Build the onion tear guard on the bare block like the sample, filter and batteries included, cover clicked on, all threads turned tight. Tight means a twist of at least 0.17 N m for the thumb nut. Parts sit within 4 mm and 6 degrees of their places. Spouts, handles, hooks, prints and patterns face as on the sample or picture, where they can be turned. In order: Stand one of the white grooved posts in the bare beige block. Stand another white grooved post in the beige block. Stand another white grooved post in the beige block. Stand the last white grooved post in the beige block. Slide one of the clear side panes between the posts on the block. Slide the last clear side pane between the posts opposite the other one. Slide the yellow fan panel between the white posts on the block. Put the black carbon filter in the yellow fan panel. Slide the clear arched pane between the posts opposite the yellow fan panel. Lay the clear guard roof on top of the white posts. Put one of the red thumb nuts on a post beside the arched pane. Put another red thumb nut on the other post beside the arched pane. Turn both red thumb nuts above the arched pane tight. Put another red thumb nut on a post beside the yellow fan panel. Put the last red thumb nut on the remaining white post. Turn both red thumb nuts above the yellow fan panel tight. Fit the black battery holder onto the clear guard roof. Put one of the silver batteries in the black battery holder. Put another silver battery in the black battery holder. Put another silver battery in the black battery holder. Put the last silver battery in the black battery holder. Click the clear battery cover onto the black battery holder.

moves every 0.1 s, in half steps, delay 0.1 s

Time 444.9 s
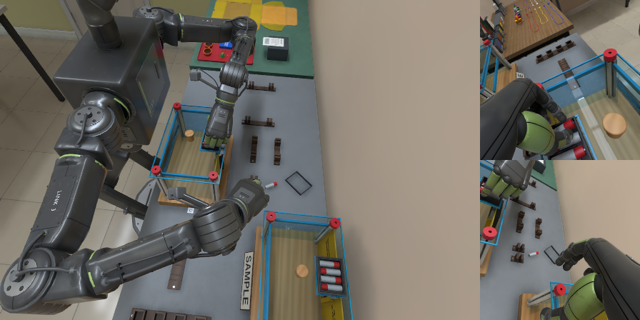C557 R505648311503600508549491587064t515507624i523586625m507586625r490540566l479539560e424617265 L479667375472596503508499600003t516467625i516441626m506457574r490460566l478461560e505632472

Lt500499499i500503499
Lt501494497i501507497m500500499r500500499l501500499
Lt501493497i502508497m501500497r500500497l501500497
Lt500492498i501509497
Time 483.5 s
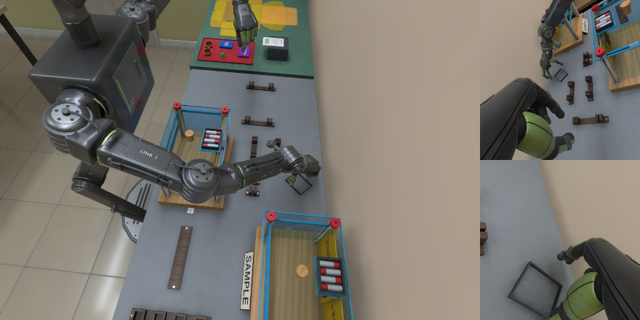C557 R563711369508599488577502564092t515492624i523598627m506601625r490540566l479539560e478641324 L505646475503600491466509594013t516473624i515434625m506457574r490460566l478461559e432618532

R498508498t500505500i500501499m500495500
R498520498i500501499e502506514
R496530497t500504500i500501499m500495500
R498534498t500504500i501503498m500495500
R496532499t500504500i501504498m500495500
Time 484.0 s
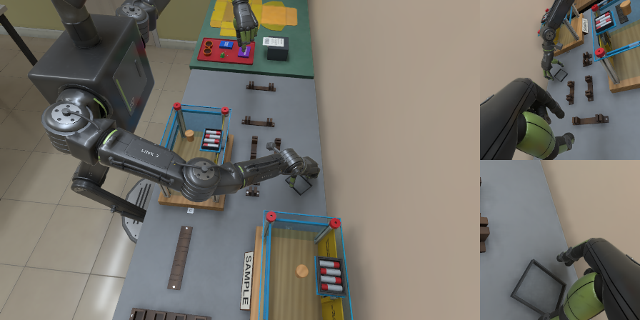C557 R563715369508599488577502564083t515497625i523595627m506596625r490540566l479539560e478642326 L505646475503600491466509594013t516473624i515434625m506457574r490460566l478461559e432618532

R496524499t500504500i501509498m500495500
R498514498t500504500m500495500
R498508500t500504500m500495500
Rt500504500i500504499m500495500
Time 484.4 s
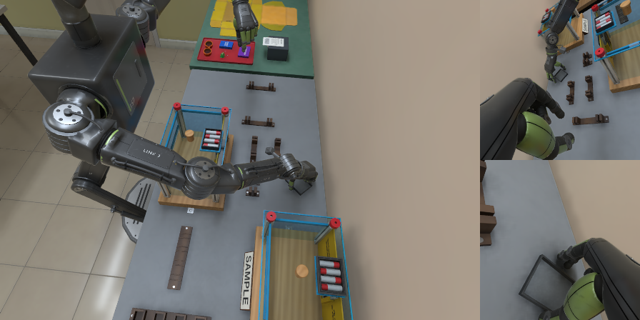C557 R563721369508599488577502564078t515502625i524600626m506590625r490540566l479539560e477646329 L505646475503600491466509594013t516473624i515434626m506457574r490460566l478461559e432618532

R496500497t500504500m500495500
Rt500504500m500495500
Rt500504500m500495500
Rt500501500m500499500
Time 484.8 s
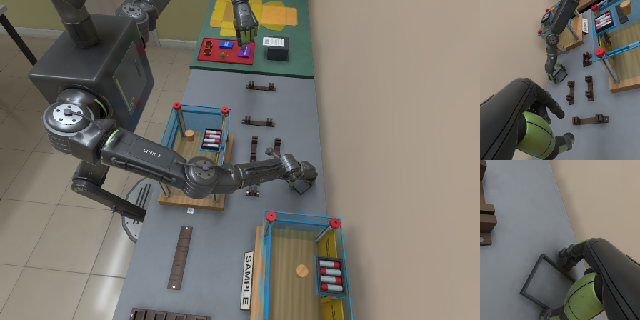C557 R563721369508599488577501564074t515505625i524603625m506585625r490540566l479539560e477647329 L505646475503600491466509594013t516473624i515434625m506457574r490460566l478461559e432618532

Rt500506500i500497501m500498499r500500499l500500499
Rt500512500i499494502m500495499r500500497l500500497
Rt500515500i499493502m500493499l501500497
Rr500500497
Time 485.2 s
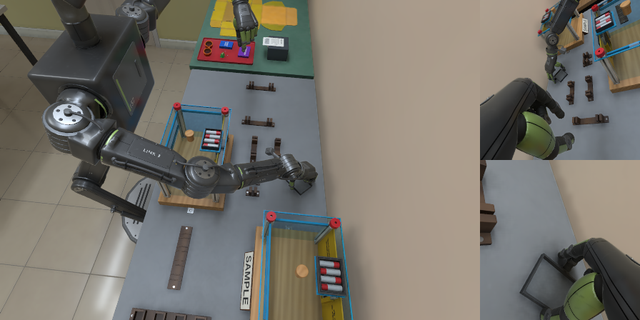C557 R563721369508599488577502564071t515507625i524602626m506583625r490540565l479539559e477646329 L505646475503600491466509594013t516473624i515434625m506457574r490460566l478461559e432618532

Rt501513499m500491498r500500497l501501497
Rm500490498r500500497
Rt500512499i501499500m500489498r500500497l500500498
Rt500509500m500491499l500500499
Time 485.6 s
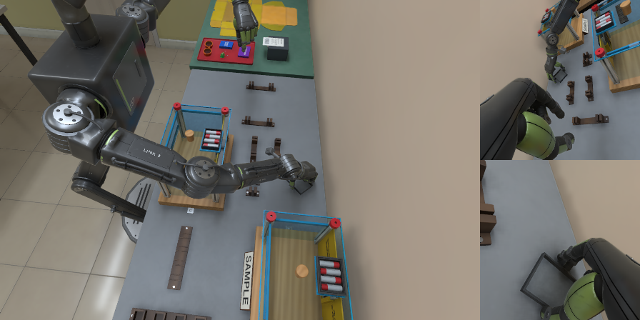C557 R564721369508599488577501564067t515509625i523598627m506585625r490540561l479540555e477646329 L505646475503600491466509594013t516473624i515434626m506457574r490460566l478461559e432618532

Rt500503500i500499500m500497500r500500501l500500501
Rt500499500i499501500m500501500
Rt500498500i499502500m500502500
R496498497i500501500
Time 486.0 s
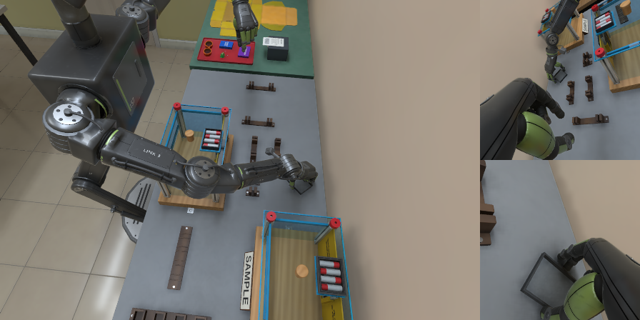C557 R564721369508599488577501564069t515508625i523599626m506586626r490540561l479540555e477646329 L505646475503600491466509594013t516473624i515434625m506457574r490460566l478461559e432618532

hold
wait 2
Rt499504500i501500499m500495500r500500505l500499504
hold
Rt500499500m501500500
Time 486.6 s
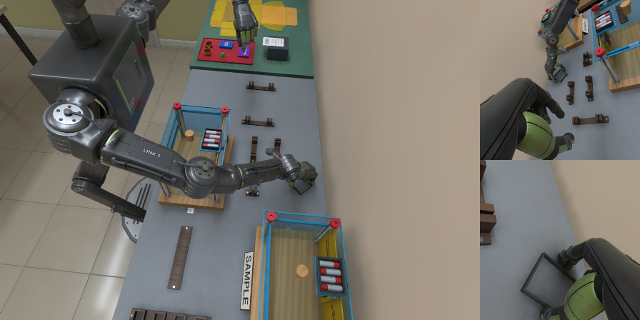C557 R564721369508599488577501564070t515507625i523599626m506586626r491540563l479540556e477646329 L505646475503600491466509594013t516473624i515434625m506457574r490460566l478461559e432618532

Ri500501499
Rt500499500i500502499
Ri500505499m500499500
Rt500506500i500504499m499496499r500500499l500500499
Rt500511500i500501500m499494499r500500497l500500497
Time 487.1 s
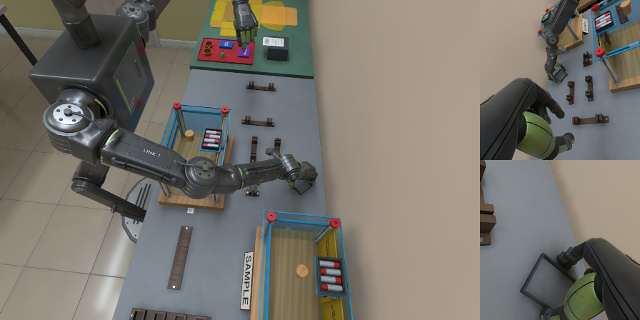C557 R564721369508599488577501564070t515507625i523597627m507586626r491540566l479539559e477646329 L505646475503600491466509594013t516473624i515434625m506457574r490460566l478461559e432618532

Rt500515499i500497501m500493499l501500497
Rt500513499i500496501r500500497
Rt500513499i500495501m500491499r500500497l501501497
Rm500489498
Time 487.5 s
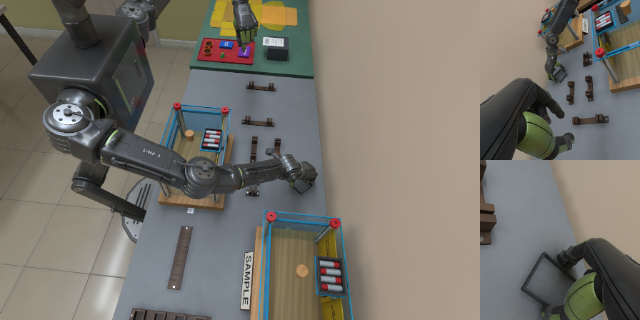C557 R563721369508599488577501564066t515511625i523598627m506586625r491540563l479539557e477646329 L505646475503600491466509594013t516473624i515434626m506457574r490460566l478461559e432618532

Rm500488498r499500497l500500498
Rr499500497l500500498
hold
R496488497r500501498l500501498
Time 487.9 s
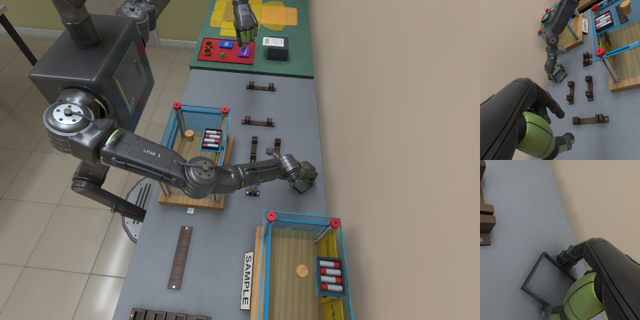C557 R564721369508599488577501564065t516511625i523596627m506586625r490540559l479540554e477646329 L505646475503600491466509594013t516473624i515434626m506457574r490460566l478461559e432618532

R496466499498502500500
R498434500500506500500
R498406500500510500500r500501499l500501499
R496392499500516500500e506432464
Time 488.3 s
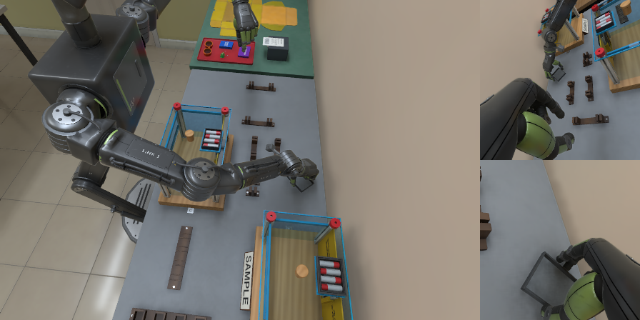C557 R563717369508599487578502563064t516511625i523594627m506586625r490541558l479541552e478642325 L505646475503600491466509594013t516473624i515434625m506457574r490460566l478461559e432618532

R492390501500518500500e507426471
R479392503500520500500t499512499r500501499
R465398505500522500500
R448406506502522500500
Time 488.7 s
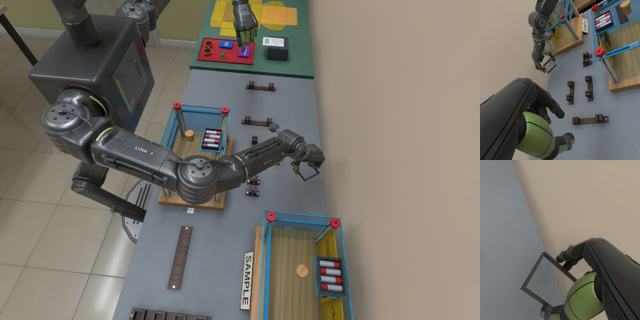C557 R562692369507599486586501552064t516511625i523594627m506586625r490542557l478541551e479627317 L505646475503600491466509594013t516473624i515434625m506457574r490460566l478461559e432618532

R432416507502524500500
R417432511500524502500
R407448514500522502500e486462473
R400462515500520502500e486470475
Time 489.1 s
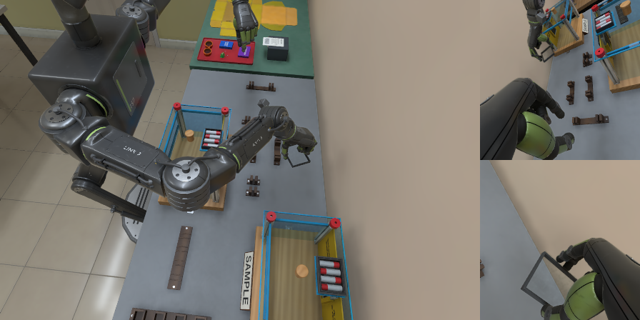C557 R548675371505599485593501536064t515511625i523594627m506586625r490542556l478541551e475617309 L505646475503600491466509594013t516473624i515434626m506457574r490460566l478461559e432618532

R397472514502520502500e487474480
R392478515502520502500e492482489
R392478515500520502500e496482497
R394476516500520502500e501480506
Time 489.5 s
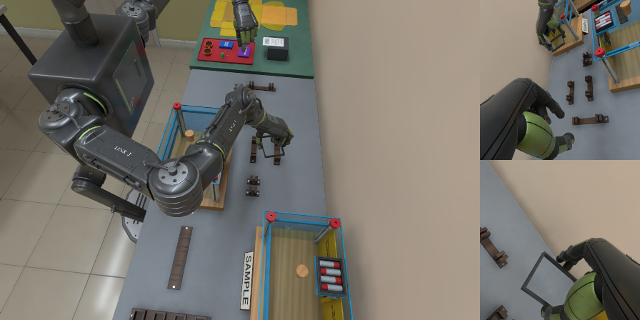C557 R530669374503599485597500523064t515511625i523594627m506586625r490542556l478541551e472611304 L505646475503600491466509594013t516473624i515434625m506457574r490460566l478461559e432618532

R394478516500520502500e506478515
R392480515500520502500
R392482515500520502500
R394488516499520504500
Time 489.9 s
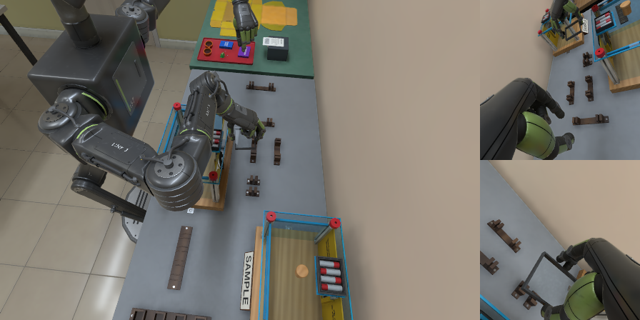C557 R505663377502599485600499506064t515511625i523594627m506586625r490542556l478541551e473607306 L505646475503600491466509594013t516473624i515434625m506457574r490460566l478461559e432618532

R402496515499518504500e520476552
R423508512500514502500e514456551
R450518506500510502500e508458542
R473518504e504476527
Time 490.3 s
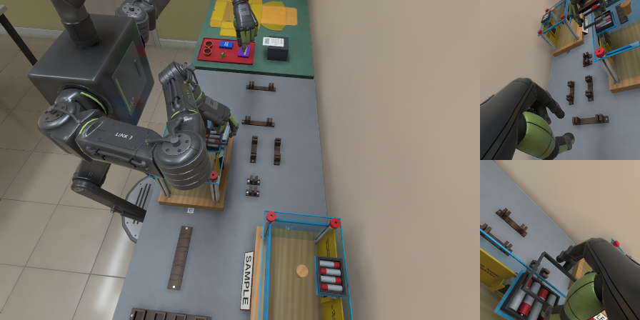C557 R485662380501599485600498493064t515511624i523594627m506586625r490542556l478541551e476601315 L505646475503600491466509594013t516473624i515434626m506457574r490460566l478461559e432618532

Re502490512
hold
R498498498500500502500
hold
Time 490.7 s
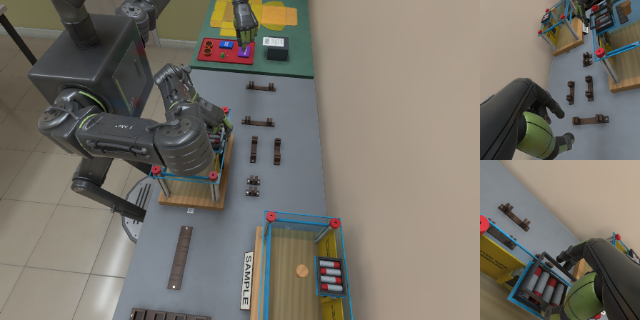C557 R482665381499599485600499491064t515511625i523594627m506586625r490542556l478541551e477598318 L505646475503600491466509594013t516473624i515434625m506457574r490460566l478461559e432618532

hold
hold
R496500497504498503500t498512499r499501499
R497500495507498505500
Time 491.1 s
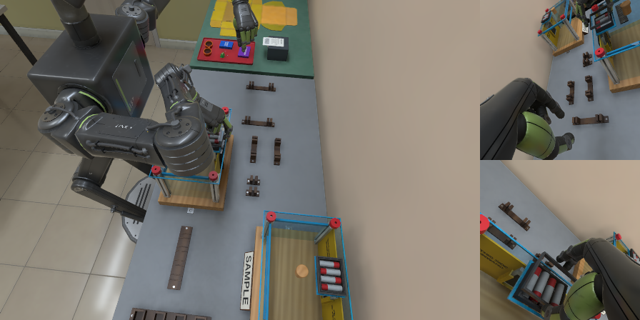C557 R482665381498599485600500491064t515511624i523594627m506586625r490542556l478541551e477598318 L505646475503600491466509594013t516473624i515434625m506457574r490460566l478461559e432618532

R497500493509498506500
R495502493509496506500
R495502493507496505500
R497502495507498505500
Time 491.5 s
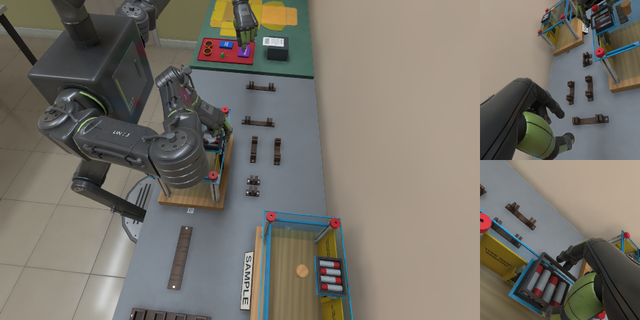C557 R482666380494599491600505494064t514511624i523594627m506586625r489543556l478542551e475600313 L505646475503600491466509594013t516473624i515434625m506457574r490460566l478461559e432618532

R496504497505498505500
R496508499
R493506503
R491502507500500498500
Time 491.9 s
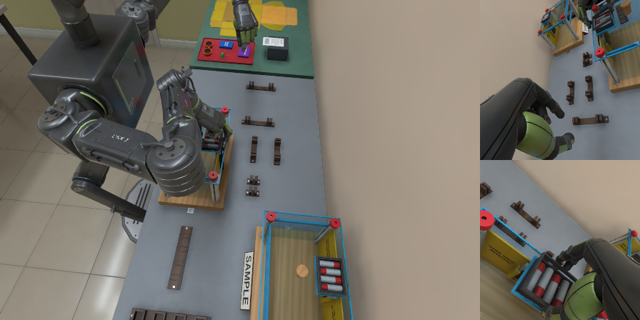C557 R481667380492599494600508495064t514511624i523594627m506586625r489543556l478542551e474601310 L505646475503600491466509594013t516473624i515434626m506457574r490460566l478461559e432618532

R491502505495500493500
R493504503491500491500
R496504501491500491500
R496502501493500491500
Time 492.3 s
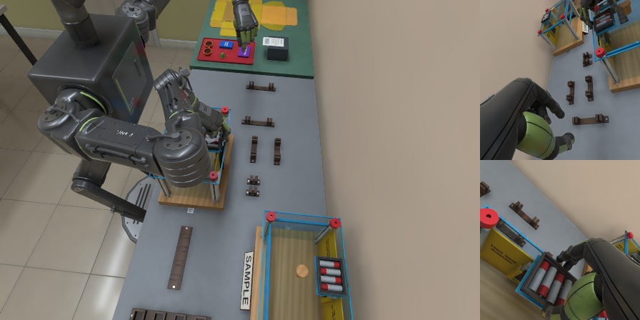C557 R480668381496599490600503495064t514511624i523594627m506586625r489543556l478542551e476601315 L505646475503600491466509594013t516473624i515434625m506457574r490460566l478461559e432618532

R496500499495500493500
hold
hold
hold
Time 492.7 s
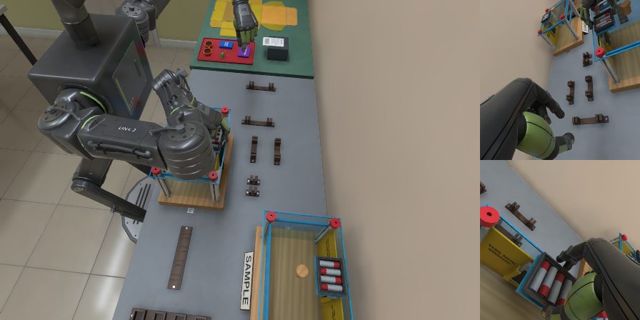C557 R480669381500599487600499495064t514511624i523594627m506586625r489543556l478542551e478601318 L505646475503600491466509594013t516473624i515434625m506457574r490460566l478461559e432618532

R498502500500498500500
R496506499t500512499
R496508499
R496506497
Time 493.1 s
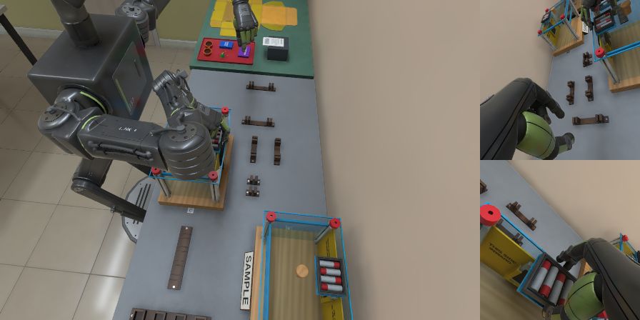C557 R480669382500599487600499495064t514511624i523594627m506586625r489543556l478542551e478601318 L505646475503600491466509594013t516473624i515434625m506457574r490460566l478461559e432618532

R496506497
hold
R498498498
hold
hold
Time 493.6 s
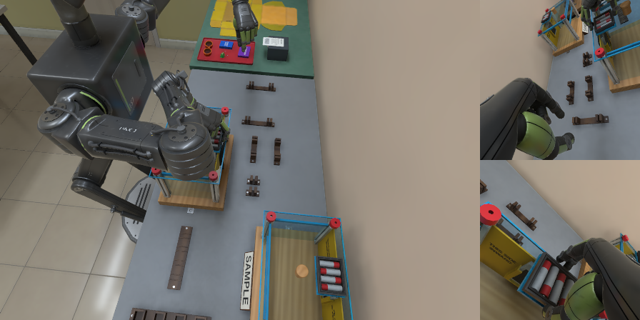C557 R480670381500599487600499495064t514511624i523594627m506586625r489543556l478542551e478602318 L505646475503600491466509594013t516473624i515434625m506457574r490460566l478461559e432618532

hold
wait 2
R494500501t501512499
R491500503
hold
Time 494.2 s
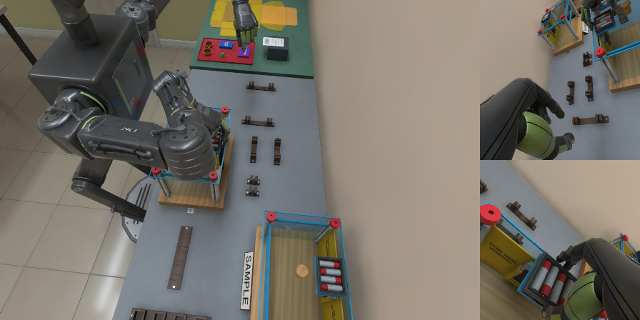C557 R480670382500599486600499495064t514511624i523594627m506587625r489543556l478542551e478602319 L505646475503600491466509594013t516473624i515434625m506457574r490460566l478461559e432618532

hold
hold
R496498499
Rt502510500
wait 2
Rt501506500m500492500
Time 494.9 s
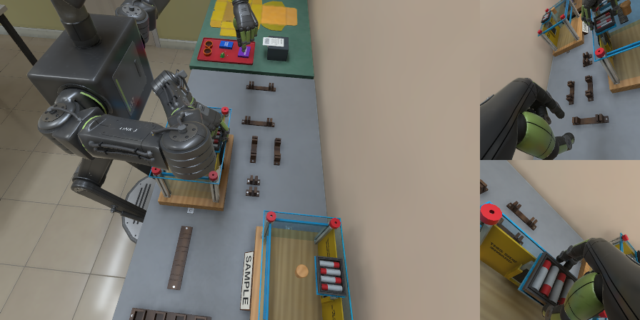C557 R480670382500599486600499495064t514512625i523594627m506587625r489543556l478542551e478602319 L505646475503600491466509594013t516473624i515434625m506457574r490460566l478461559e432618532

Rt500501500m500499500
R496498501t500498500i500502500m500502500
Rt500497500i500503500m500503500
Ri500499500
Ri500495500
Ri500495500
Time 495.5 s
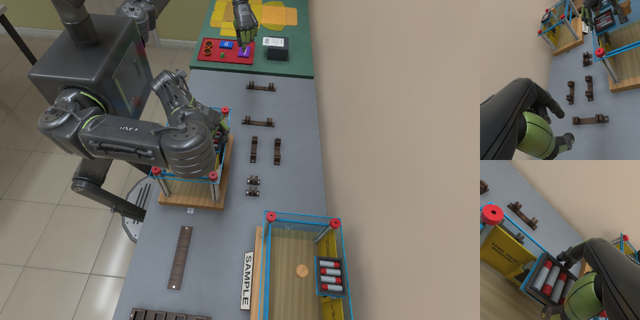C557 R479669382500599487600499495068t514509625i523594628m505591626r489543556l478542551e478602319 L505646475503600491466509594013t516473624i515434625m506457574r490460566l478461559e432618532

Ri500499499
R496496497i501500498
R496494497i501501497
R496494497i501502496
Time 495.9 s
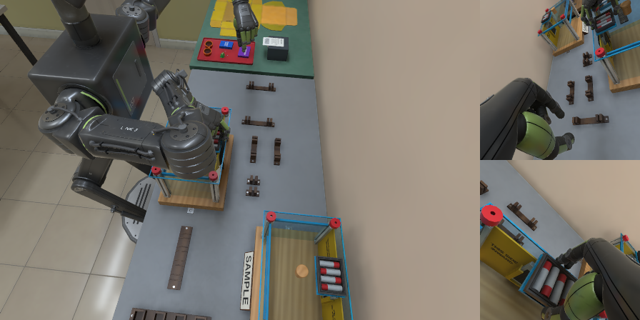C557 R480669382500599487600499495067t514509625i523591628m505591626r489543556l478542551e478602319 L505646475503600491466509594013t516473624i515434625m506457574r490460566l478461559e432618532

Ri500501497
Ri500498500
Ri499497502
Ri499497502
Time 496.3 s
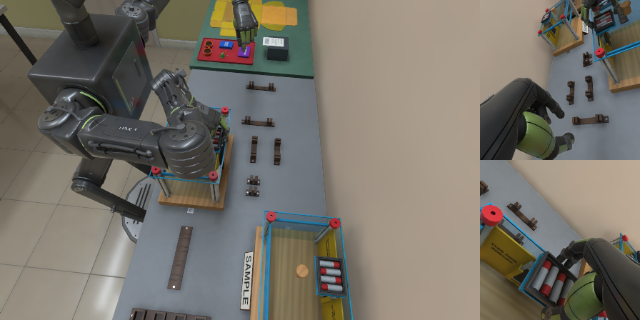C557 R480669382500599487600499495068t514509625i524591624m505591626r489543556l478542551e478601319 L505646475503600491466509594013t516473624i515434626m506457574r490460566l478461559e432618532

Ri499497502
Ri500497501
Ri500496501
hold
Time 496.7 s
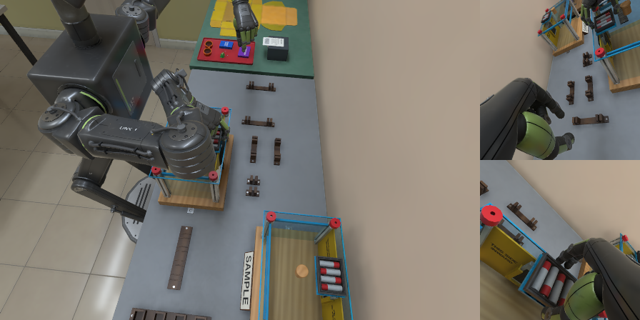C557 R480669382500599487600499495067t514509625i523590627m505591626r489543556l478542551e478601319 L505646475503600491466509594013t516473624i515434626m506457574r490460566l478461559e432618532

hold
R496492497506500501500
R496486497514500500500i500496500
R497484495516500499500
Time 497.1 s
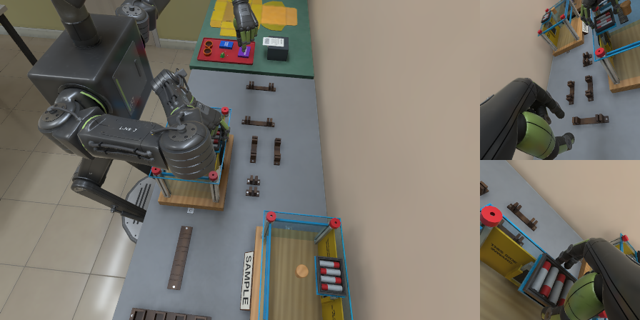C557 R480668382500599488600500495066t514509625i523589627m505591626r489543556l478542551e477601318 L505646475503600491466509594013t516473624i515434626m506457574r490460566l478461559e432618532

R497488495514500498500i500497499
R496492497508500499500
hold
hold
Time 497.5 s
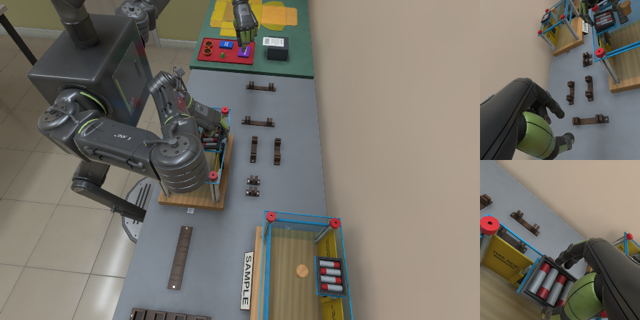C557 R480666382500600497600500495065t514509625i524587627m505591626r489543556l478542551e475602312 L505646475503600491466509594013t516473624i515434625m506457574r490460566l478461559e432618532

R498498498
Ri500499500
Rt501503500i500504499m501495500r501497510l501498509
R501498496t501509500m501488500
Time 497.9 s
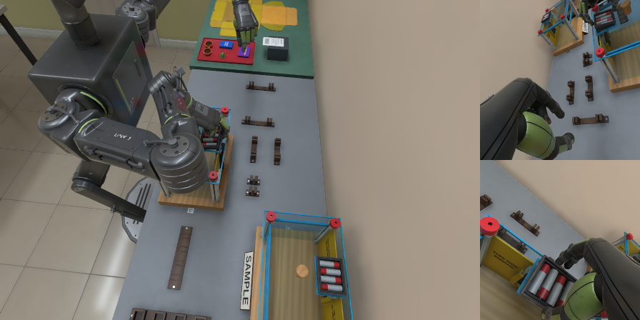C557 R480666382500600498600500495065t514508625i523587626m505591626r489543556l478542551e475602312 L505646475503600491466509594013t516473624i515434625m506457574r490460566l478461559e432618532

R505496495m501488500
R507496493t500503500i500502500m500495500l500500502
Rt500498500i500499500
R500496498t500503499i500496500m500498499l500500499
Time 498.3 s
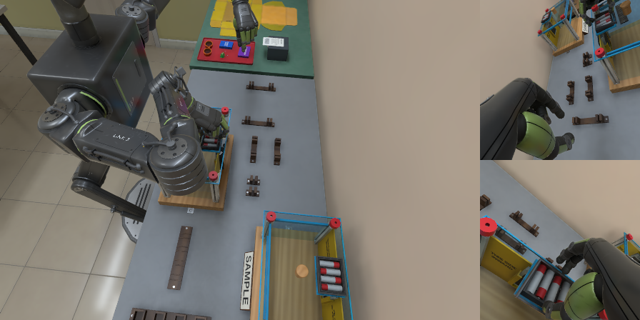C557 R481666381500600498600500495054t515516625i523591625m507579626r490540566l479539560e474602310 L505646475503600491466509594013t516473624i515434625m506457574r490460566l478461559e432618532

R498498500t500502500i500492500m500496500l500499500
Rt500502500i500488500
R496502497t500501500i500499500m500499500
R498502498t500508499i500499500m500496499r500501499l500501499
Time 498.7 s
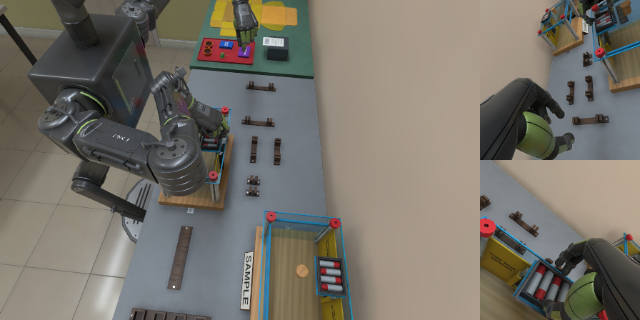C557 R481666381500600498600500495049t515517624i523585625m506577625r490540566l479539559e474602310 L505646475503600491466509594013t516473624i515434625m506457574r490460566l478461559e432618532

R498504498t500499500i500499500m500499500r500500501l500501500
R498504498t500503500i500494500m500497500r499500500l501500499
R496506497t500496500m500502500r500500501l501500501
R496506497
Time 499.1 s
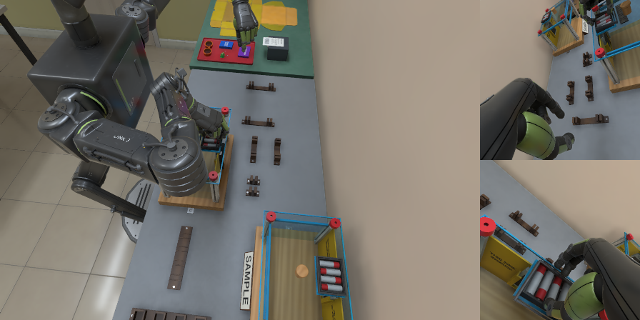C557 R481667381500600498600500495042t515520624i523580626m506575625r490540566l479539559e475603310 L505646475503600491466509594013t516473624i515434626m506457574r490460566l478461559e432618532

R496510497t500497500
R498512498i500499500
R498516498t500497501
R498514498t501500501
